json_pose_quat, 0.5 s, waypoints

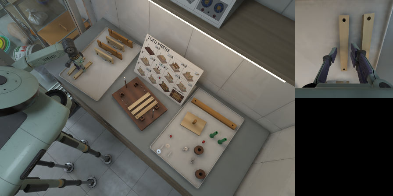R 547 175 38, 0 0 -100, 15 99 0, 40. Base. Camera 138 -581 1212, 34 19 -92, 49 -87 1
{"arm": {"position": [0.547, 0.175, 0.038], "rotation": [0.001, -0.074, -0.997, 0.000], "gripper": 0.040}, "base": [0.000, 0.000, 0.000]}

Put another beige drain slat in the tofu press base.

{"arm": {"position": [0.547, 0.175, 0.027], "gripper": 0.015}}
